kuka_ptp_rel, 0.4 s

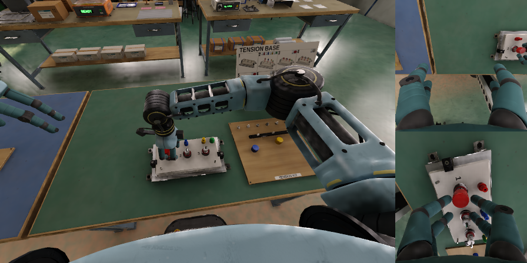R joints 89 8 -98 96 -92 82 -81, 386 55 96, 0 0 -100, 98 -18 0, 32, tips 18 -24 131, 19 24 131, -19 24 131, -19 -24 131. L joints 103 80 -74 113 -75 116 -53, 378 362 310, 0 0 -100, 0 -100 0, 112, tips 19 66 131, 19 -66 131, -19 -66 131, -19 66 131. Torso joints 688. Base. Camera 125 -7 570, 57 -8 -82, -13 -99 0

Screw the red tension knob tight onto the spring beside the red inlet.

R: PTP_REL {A1 -0.15, A2 -1.91, A3 0.11, A4 -4.70, A5 0.56, A6 0.14, A7 -51.74}
R: GRIP(32.7)
